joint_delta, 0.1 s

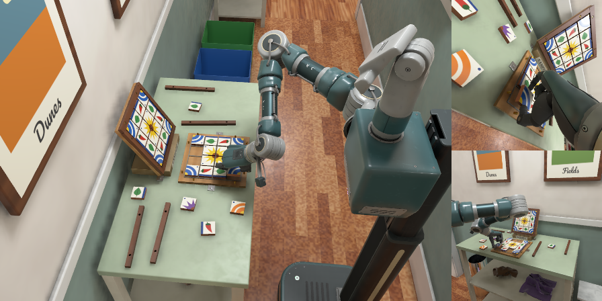R joints 94 47 -125 136 31 -90 93, 416 -172 38, 1 -37 -93, 100 0 1, 25, tips 17 20 107, 17 74 108, 6 45 63, -10 43 56, -22 42 51. Torso joints 706. Base. Camera 357 698 1105, 7 -67 -74, -100 -10 0

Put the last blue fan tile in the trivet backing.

R500501496500496501501485t500504499i501495499m500499500r500500500l501500500 B500500500
